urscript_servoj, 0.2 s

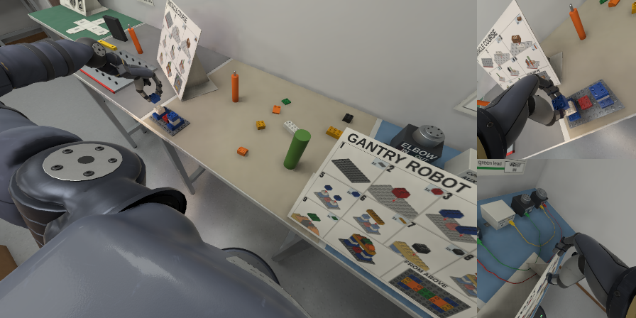R joints 132 38 -114 105 96 -113 132, 484 -258 328, -2 -1 -100, 20 -98 1, 46, tips 15 16 124, 23 77 125, 6 77 126, -10 40 66, -22 39 60. L joints 62 106 -81 85 119 -39 -32, 380 660 110, 0 -1 -100, -100 -2 0, 25, tips 15 -27 124, 23 -67 125, 7 -67 125, -10 -42 56, -22 -41 51. Torso joints 720. Base. Head 37 56. Camera 106 43 557, 44 33 -83, 60 -80 0
servoj([2.3015, 0.6678, -1.9924, 1.8388, 1.6727, -1.9806, 2.3113]) # right
rq_move(132) # right
set_thumb([0.015, 0.016, 0.124]) # right
set_index([0.023, 0.077, 0.125]) # right
set_middle([0.006, 0.077, 0.126]) # right
set_ring([-0.010, 0.040, 0.066]) # right
set_little([-0.022, 0.039, 0.060]) # right
servoj([1.0835, 1.8504, -1.4187, 1.4912, 2.0765, -0.6875, -0.5591]) # left
rq_move(188) # left
set_thumb([0.015, -0.027, 0.124]) # left
set_index([0.023, -0.067, 0.125]) # left
set_middle([0.007, -0.067, 0.125]) # left
set_ring([-0.010, -0.042, 0.056]) # left
set_little([-0.022, -0.041, 0.051]) # left
set_torso([0.720])
set_base([0.000, 0.000, 0.0000])
set_head([0.6434, 0.9846])

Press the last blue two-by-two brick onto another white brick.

servoj([2.3023, 0.6704, -1.9928, 1.8416, 1.6724, -1.9809, 2.3117]) # right
set_thumb([0.015, 0.015, 0.124]) # right
set_middle([0.006, 0.078, 0.125]) # right
set_ring([-0.010, 0.041, 0.065]) # right
set_little([-0.021, 0.039, 0.060]) # right
servoj([1.1133, 1.8177, -1.4678, 1.4119, 2.1556, -0.6979, -0.6945]) # left
rq_move(227) # left
set_thumb([0.019, -0.063, 0.109]) # left
set_index([0.021, -0.049, 0.119]) # left
set_middle([0.005, -0.050, 0.118]) # left
set_little([-0.021, -0.041, 0.052]) # left
set_base([0.000, 0.000, -0.0003])
set_head([0.6409, 0.9840])
